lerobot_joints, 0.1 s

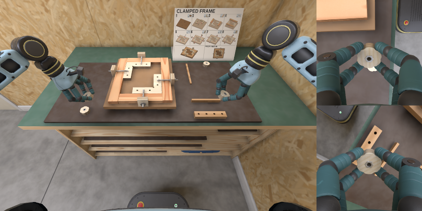R joints 71 61 -57 100 98 -99 4, 468 -253 162, -4 28 -96, 82 56 13, 16, tips 19 -16 130, 19 16 131, -19 16 130, -19 -17 131. L joints 69 65 -61 94 97 -89 25, 498 299 121, 4 -32 -95, -100 3 -5, 17, tips 19 16 130, 19 -17 130, -19 -17 130, -19 16 131. Torso joints 685. Base. Head 0 52. Camera 129 0 528, 61 0 -79, 0 -100 0
{"right_j1.pos": 70.9, "right_j2.pos": 60.5, "right_j3.pos": -57.1, "right_j4.pos": 100.4, "right_j5.pos": 97.9, "right_j6.pos": -99.2, "right_j7.pos": 4.5, "right_grip.pos": 15, "right_thumb_x.pos": 18.9, "right_thumb_y.pos": -16.2, "right_thumb_z.pos": 130.0, "right_index_x.pos": 18.6, "right_index_y.pos": 16.2, "right_index_z.pos": 130.5, "right_middle_x.pos": -18.6, "right_middle_y.pos": 16.4, "right_middle_z.pos": 130.4, "right_ring_x.pos": -18.6, "right_ring_y.pos": -16.8, "right_ring_z.pos": 130.6, "left_j1.pos": 68.5, "left_j2.pos": 65.1, "left_j3.pos": -61.3, "left_j4.pos": 93.8, "left_j5.pos": 97.2, "left_j6.pos": -89.0, "left_j7.pos": 24.7, "left_grip.pos": 15, "left_thumb_x.pos": 19.1, "left_thumb_y.pos": 16.1, "left_thumb_z.pos": 130.1, "left_index_x.pos": 18.6, "left_index_y.pos": -16.7, "left_index_z.pos": 130.3, "left_middle_x.pos": -18.6, "left_middle_y.pos": -16.8, "left_middle_z.pos": 130.4, "left_ring_x.pos": -18.6, "left_ring_y.pos": 16.4, "left_ring_z.pos": 130.5, "t1.pos": 685.2, "forward.pos": 0.0, "left.pos": 0.0, "turn_left.pos": 0.0, "pan.pos": 0.0, "tilt.pos": 52.0}

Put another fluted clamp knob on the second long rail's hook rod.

{"right_j1.pos": 69.9, "right_j2.pos": 58.7, "right_j3.pos": -59.1, "right_j4.pos": 99.2, "right_j5.pos": 101.2, "right_j6.pos": -92.8, "right_j7.pos": 24.9, "right_grip.pos": 1, "right_thumb_x.pos": 18.2, "right_thumb_y.pos": -9.0, "right_thumb_z.pos": 127.7, "right_index_x.pos": 19.6, "right_index_y.pos": 2.2, "right_index_z.pos": 125.4, "right_middle_x.pos": -17.6, "right_middle_y.pos": 2.4, "right_middle_z.pos": 124.6, "right_ring_x.pos": -17.6, "right_ring_y.pos": -1.0, "right_ring_z.pos": 123.9, "left_j1.pos": 69.1, "left_j2.pos": 64.0, "left_j3.pos": -59.7, "left_j4.pos": 95.1, "left_j5.pos": 101.8, "left_j6.pos": -87.6, "left_j7.pos": 35.3, "left_grip.pos": 1, "left_thumb_x.pos": 18.7, "left_thumb_y.pos": 8.3, "left_thumb_z.pos": 127.3, "left_index_x.pos": 18.6, "left_index_y.pos": -3.7, "left_index_z.pos": 125.2, "left_middle_x.pos": -18.6, "left_middle_y.pos": -3.5, "left_middle_z.pos": 125.2, "left_ring_x.pos": -18.6, "left_ring_y.pos": 2.2, "left_ring_z.pos": 125.2, "t1.pos": 685.1, "forward.pos": 0.0, "left.pos": 0.0, "turn_left.pos": 0.0, "pan.pos": 0.0, "tilt.pos": 52.0}
